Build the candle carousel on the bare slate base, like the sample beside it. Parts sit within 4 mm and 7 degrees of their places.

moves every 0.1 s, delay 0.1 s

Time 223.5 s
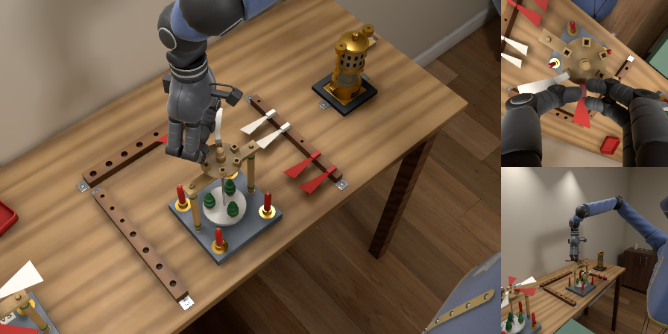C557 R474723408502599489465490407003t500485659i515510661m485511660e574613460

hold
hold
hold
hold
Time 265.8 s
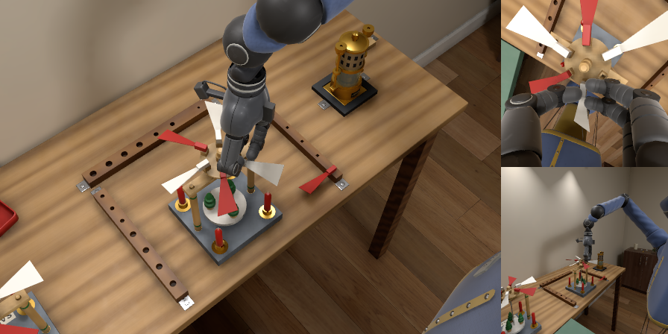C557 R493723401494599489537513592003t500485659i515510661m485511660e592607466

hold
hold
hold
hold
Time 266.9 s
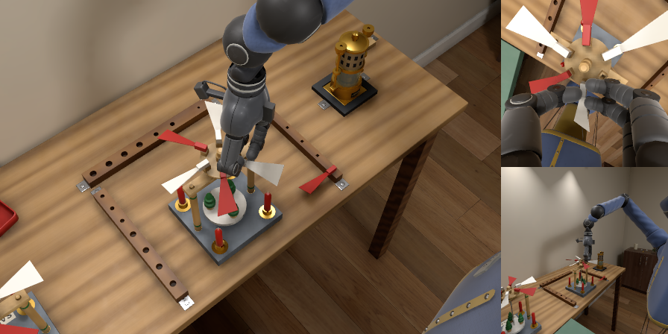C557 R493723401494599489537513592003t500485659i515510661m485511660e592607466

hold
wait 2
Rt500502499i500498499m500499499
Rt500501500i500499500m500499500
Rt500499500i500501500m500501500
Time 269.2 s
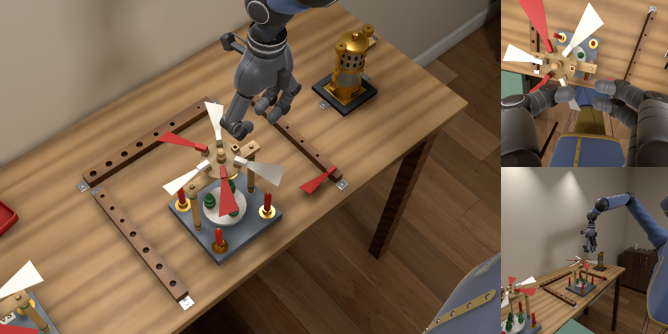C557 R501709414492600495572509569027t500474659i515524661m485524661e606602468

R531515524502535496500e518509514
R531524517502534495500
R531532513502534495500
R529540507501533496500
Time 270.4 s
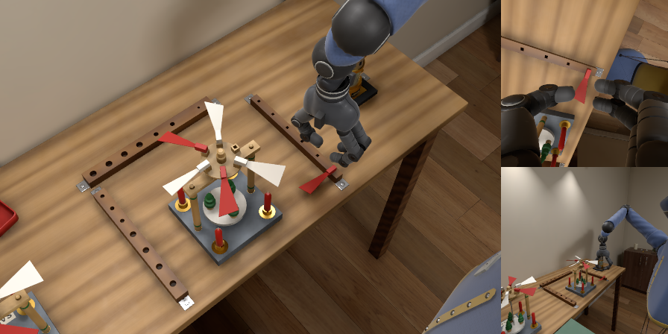C557 R537755429506600498579494439027t500474659i515524661m485524661e614628491

R505528498499512499500e496522512
R501514498500505500500e498513507
Re502505503
hold
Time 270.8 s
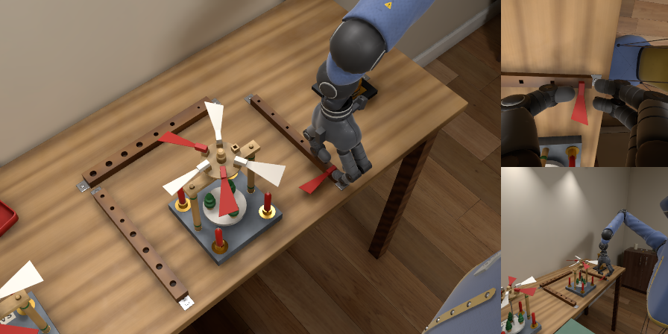C557 R541768428507600494565491425027t500474659i515524661m485524661e612637496

hold
hold
R499505498t500504499i500497499m500497499
R498509497t500507499i500494499m500494499
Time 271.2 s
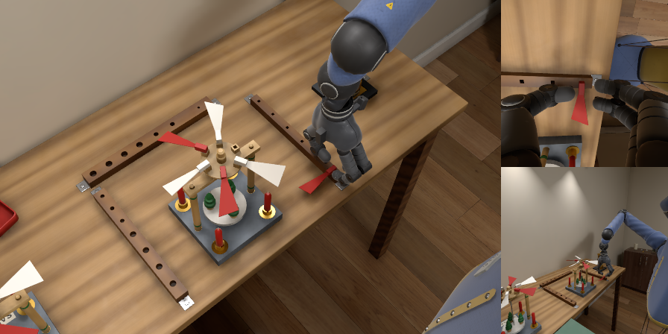C557 R541768428507600495565491425027t500474659i515524661m485524661e612637496

R498507497
R499503498500500500500t500504500i500495500m500495500
Ri500495500m500496500
Rt500502500i500495500m500496500
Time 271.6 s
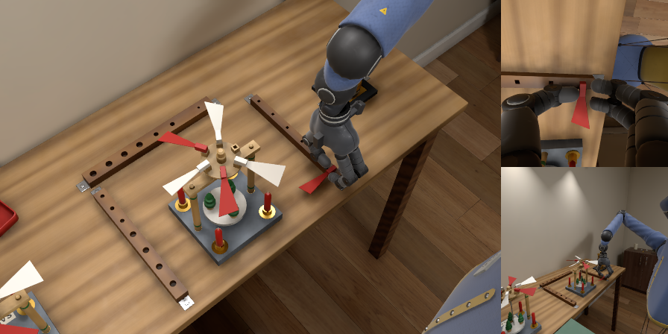C557 R540771428507600495565491425015t500481658i515518660m485518660e609639496

Rt500503500i500495500m500495500
Rt500504500i500495500m500495500
Rt500504500i500495500m500495500
Rt500499500i500495500m500495500
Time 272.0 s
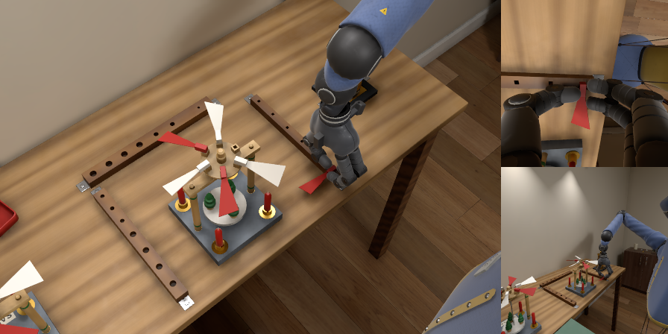C557 R540771428507600495565491425007t500483659i515512660m485513660e609639496

Rt500500499i500501500m500499500
Rt500503498i500499499m500498499
R500499499
Rt500505499i500498499m500498499
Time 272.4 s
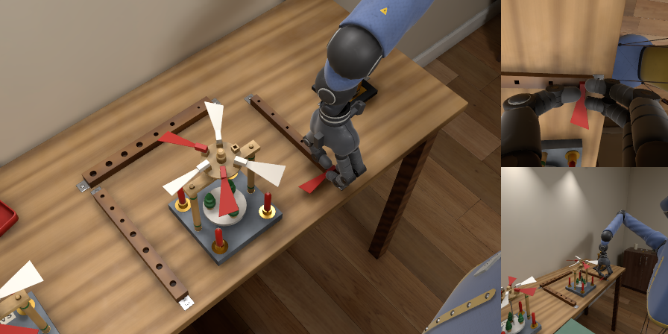C557 R540771428507600495565491425005t500483658i515510660m485511660e609639496

Rt500504498i500497499m500497498
Rt500505498m500496498
Ri500496498
R500496499t500506497m500495497
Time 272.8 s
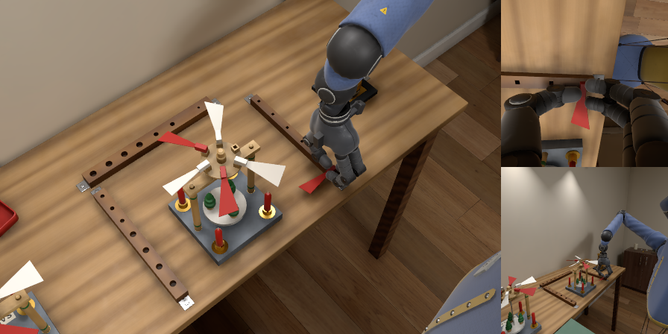C557 R540771428507600495565491425004t500484659i515510660m485512660e610639496

R500493499
R500490498t500507496i500495497m500494496
R501489498
R501487498t500508496i500494497m500493496
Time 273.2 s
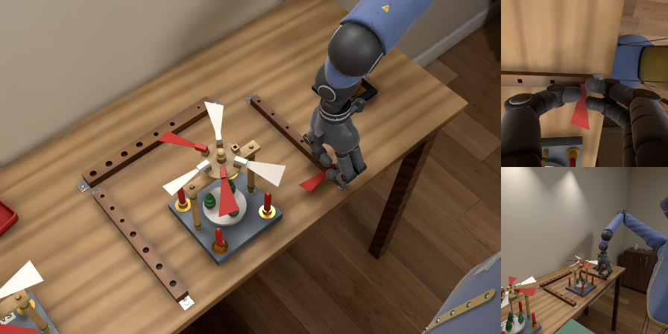C557 R540769428507600495565491425004t500484659i515510660m485512660e611638496

R500486499e507492498
R499490499t500509495i500493496m500492496
hold
hold
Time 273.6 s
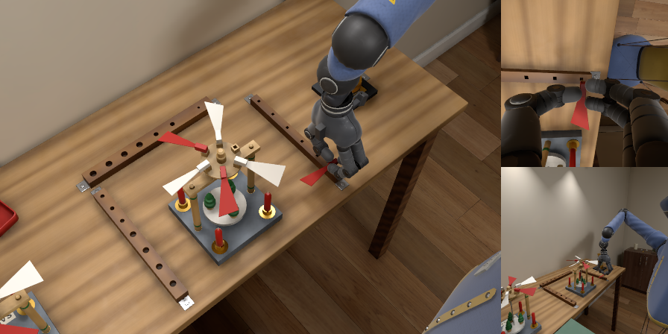C557 R540764428507600495565491425004t500484659i515510660m485512660e613635495

hold
R500490498500491500500m500493496
R498481497499482500500t500507497i500494497m500494497
R493475496499474500500t500506497i500495497m500495497e499482489
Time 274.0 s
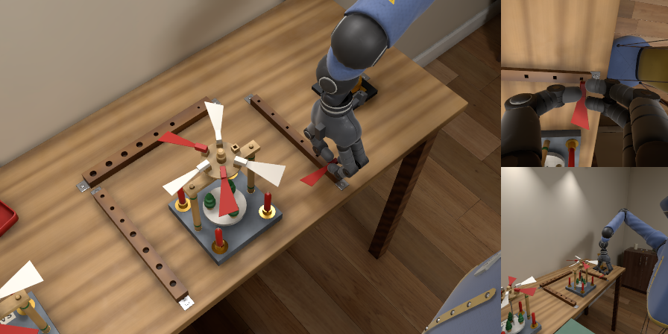C557 R540763428508600495569491428004t500484659i515510660m485512660e613634494

R489472495500468500500t500505498i500496498e494478484
R484470494500465500500t500504498m500496498e491477483
R483470493499465500500e490478482
R483470493499466500500i500497498e491478482
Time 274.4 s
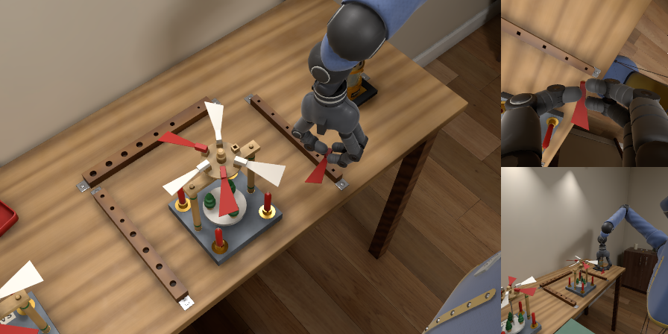C557 R536752426509600498593491465004t500484659i515510660m485511660e610625488

R483471493499465500500e491479481
R483472493500465500500t500503498m500497498e491479480
R482472493500465500500e492479480
R481472492500465500500e492480479
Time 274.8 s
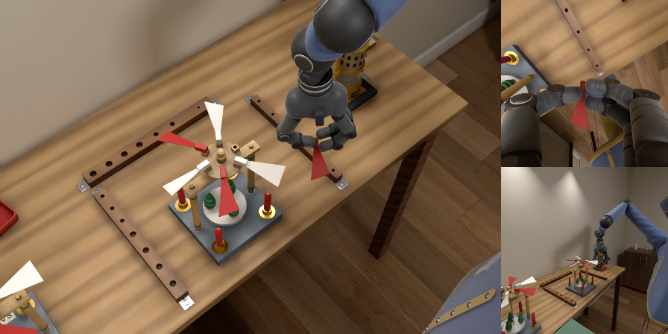C557 R528740424510599502598490516004t500484659i515510660m485512660e606614479

R481472492499466500500e493480479
R481474492499466500500
R481474492500465500500
R480476492500465500500
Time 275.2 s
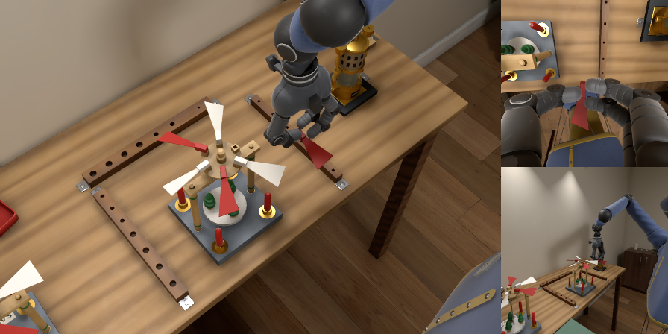C557 R520728421508599506577490562004t500484659i515510660m485511660e603605469

R479476491500465499500e493483477
R477478491500465499500e493483476
R476479491500465500500e493485478
R475482490500465500500e491488481
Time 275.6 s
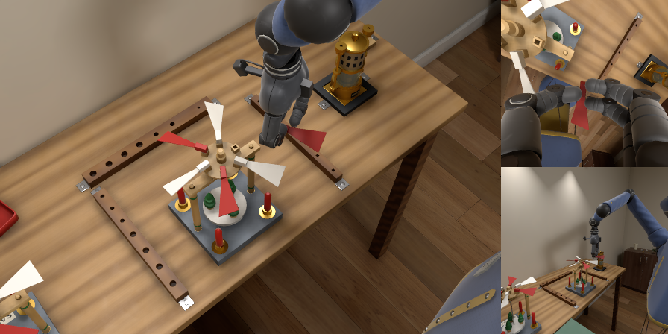C557 R511719418506599510535489593004t500484659i515510660m485511660e600597459

R473484490500465500500e489489481
R471487489501465500500e488491481
R471489489501465500500e488493482
R476495491500466500500e491496487
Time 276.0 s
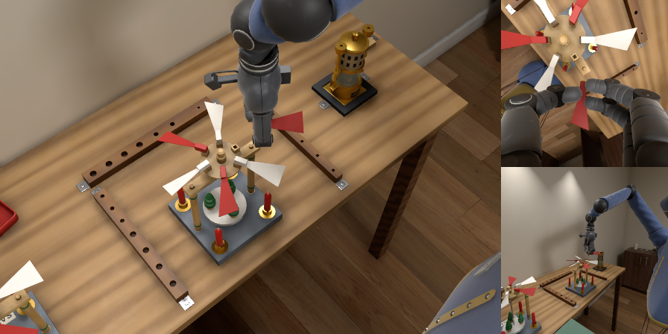C557 R499712414501599512484489598004t500484659i515510660m485511660e595592449

R482503493500468500500
R490512496500475501500
R497518497500484501500
R500513499
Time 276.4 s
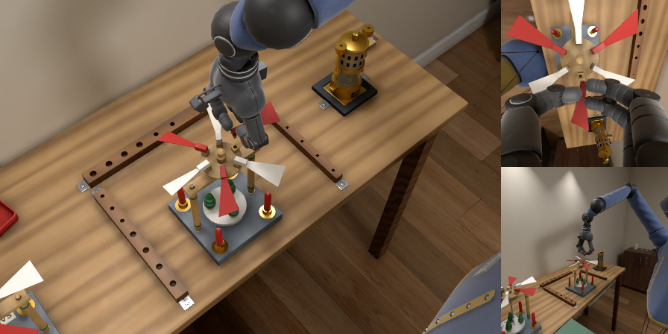C557 R491713411496599512443488581004t500484659i515510660m485511660e591591445

hold
hold
hold
R501501497500498500500
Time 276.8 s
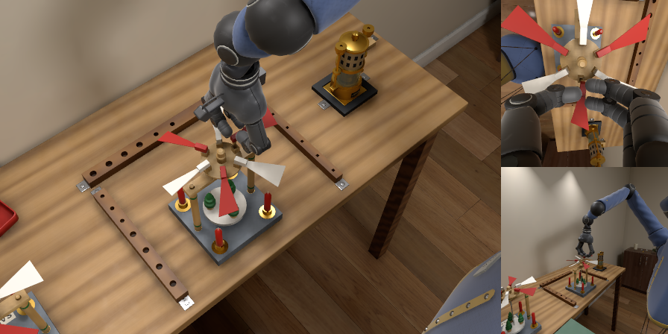C557 R491717411495599511438488578004t500484659i515510660m485511660e591592446

R501504497500496500500
R501504497
R501502498
hold
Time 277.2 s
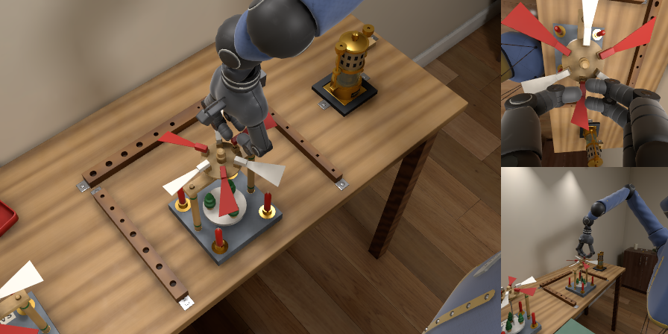C557 R491718411495599511435488575004t500484659i515510660m485511660e590593447

hold
hold
R500500499
hold
R500501499
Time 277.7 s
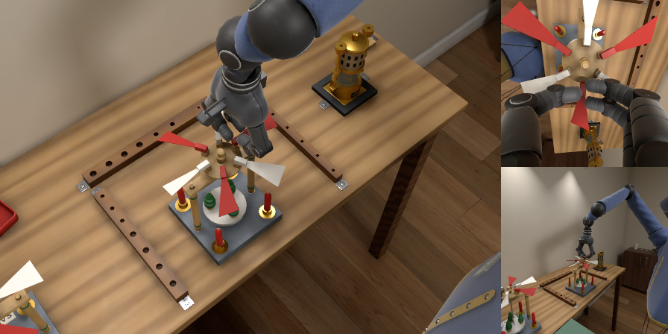C557 R491719411495599511435488575004t500484659i515510660m485511660e590593447

R500503499
R501505499
R500505499
R500505499
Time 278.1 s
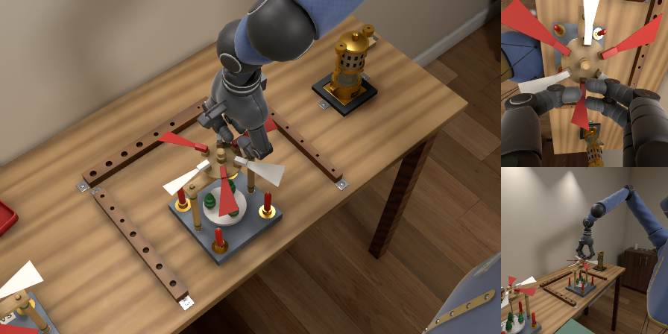C557 R491721411495599511435488575004t500484659i515510660m485511660e590594448

R500505499500499500500
R500503499500497500500
R499500499500496500500
hold
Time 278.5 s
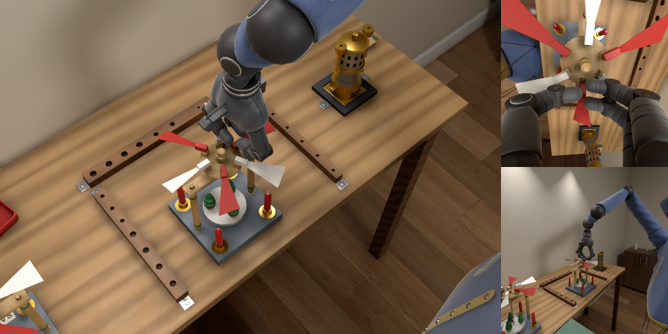C557 R491723411494599511433488574003t500485659i515510660m485511660e589595449

hold
hold
hold
hold
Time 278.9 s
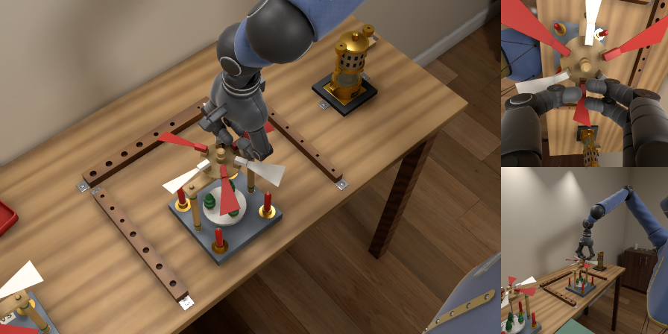C557 R491723411494599511432488573003t500485659i515510660m485511660e589595449

hold
hold
hold
hold
hold
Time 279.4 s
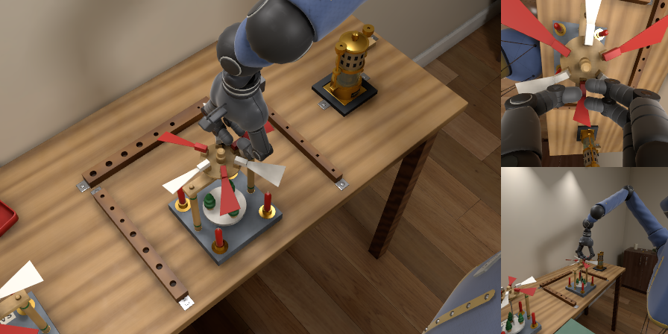C557 R491723411494599511432488573003t500485659i515510660m485511660e589595449

hold
Rm500499500
hold
hold
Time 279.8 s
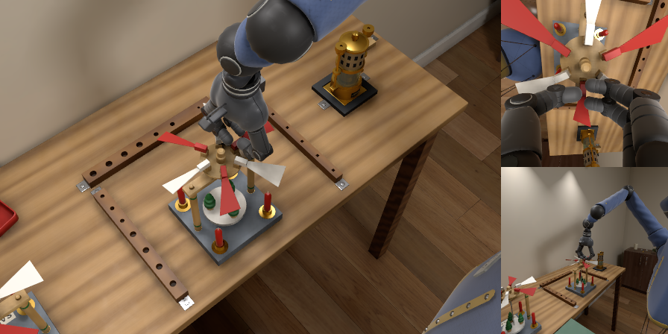C557 R491723411494599511432488573003t500485659i515510660m485511660e589595449

hold
hold
hold
hold
hold
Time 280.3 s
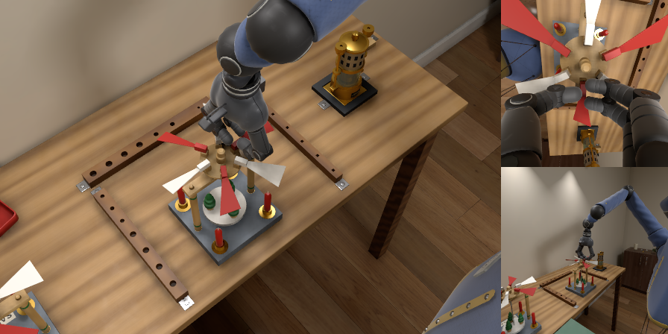C557 R491723411494599511432488573003t500485659i515510660m485511660e589595449

hold
hold
hold
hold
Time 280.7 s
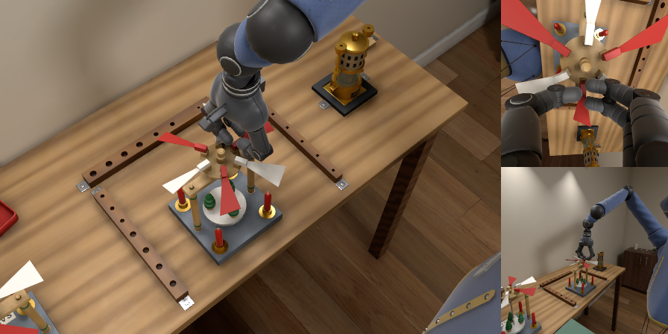C557 R491723411494599511432488573003t500485659i515510660m485511660e589595449

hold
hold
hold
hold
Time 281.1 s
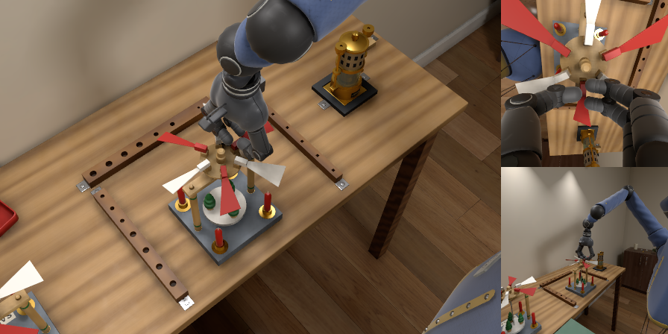C557 R491723411494599511432488573003t500485659i515510660m485511660e589595449

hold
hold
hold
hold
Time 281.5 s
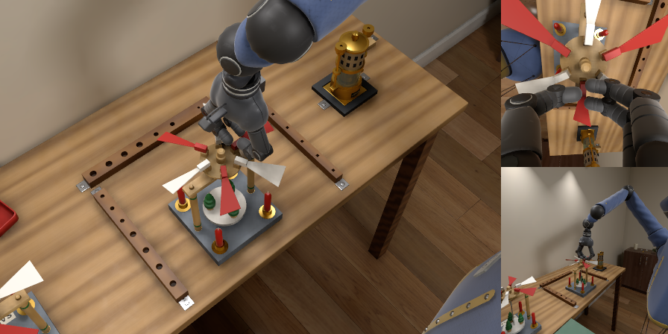C557 R491723411494599511432488573003t500485659i515510660m485511660e589595449

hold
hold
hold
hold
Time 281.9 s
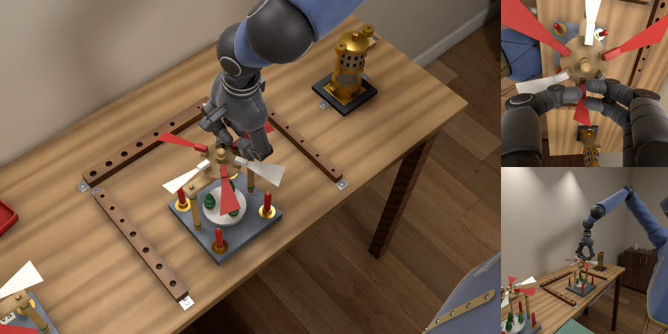C557 R491723411494599511432488573003t500485659i515510660m485511660e589595449

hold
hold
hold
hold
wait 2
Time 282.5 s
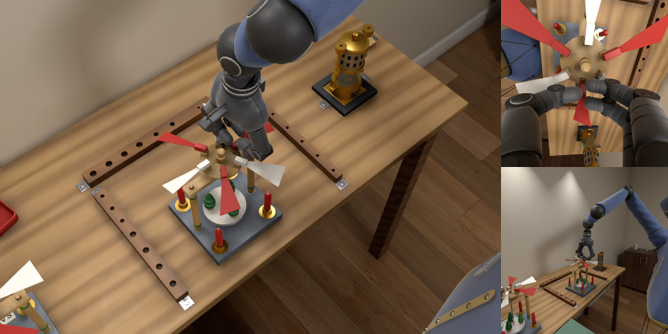C557 R491723411494599511432488573003t500485659i515510660m485511660e589595449

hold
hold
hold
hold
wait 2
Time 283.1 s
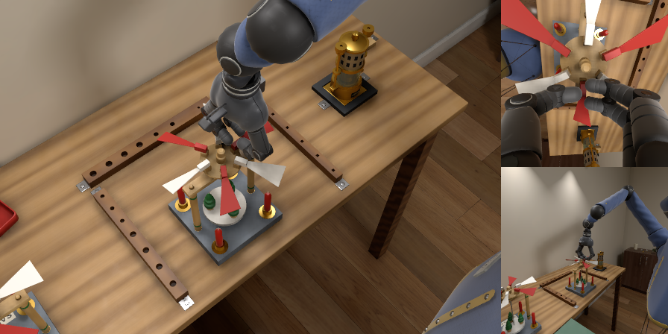C557 R491723411494599511432488573003t500485659i515510660m485511660e589595449

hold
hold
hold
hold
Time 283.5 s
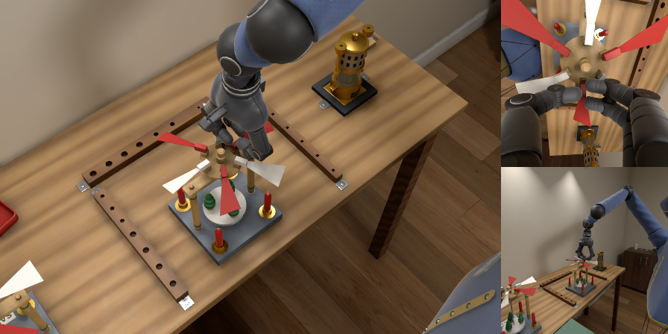C557 R491723411494599511432488573003t500485659i515510660m485511660e589595449

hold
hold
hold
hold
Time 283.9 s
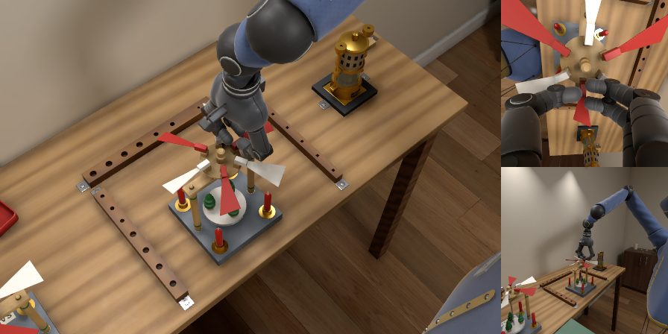C557 R491723411494599511432488573003t500485659i515510660m485511660e589595449

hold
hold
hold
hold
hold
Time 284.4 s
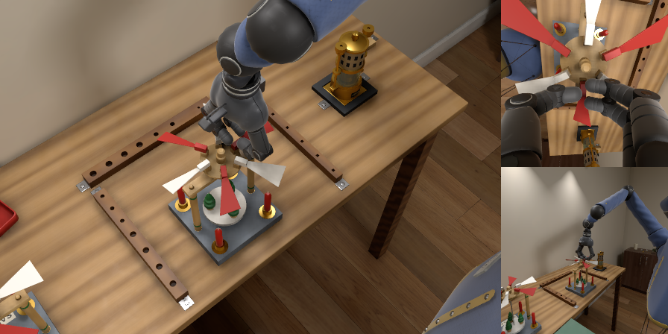C557 R491723411494599511432488573003t500485659i515510660m485511660e589595449

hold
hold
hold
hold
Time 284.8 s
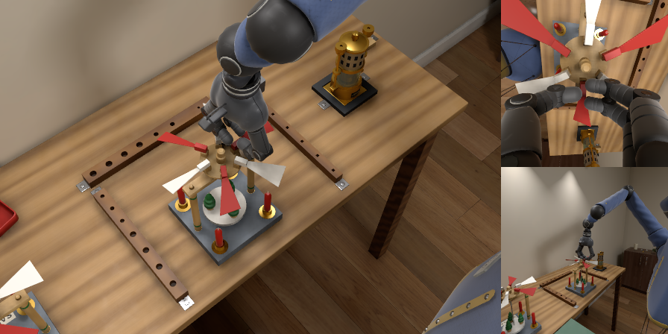C557 R491723411494599511432488573003t500485659i515510660m485511660e589595449

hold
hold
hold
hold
